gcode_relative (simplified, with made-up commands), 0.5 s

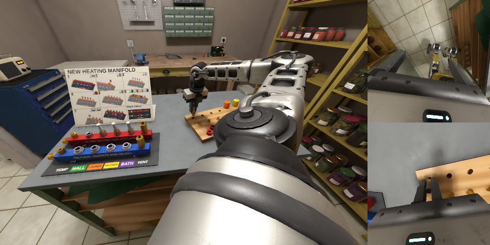R 300 -592 76, 13 -10 -99, -61 -79 0, 13. L 305 264 318, 0 0 -100, 0 -100 0, 110. Base. Head -62 38. Camera 81 -76 428, 37 -69 -62, -88 -47 0

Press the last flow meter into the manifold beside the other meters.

T1 G91 G1 X46.3 Y52.3 Z44.9 A0.0 B-0.1 C-0.1 S7.7
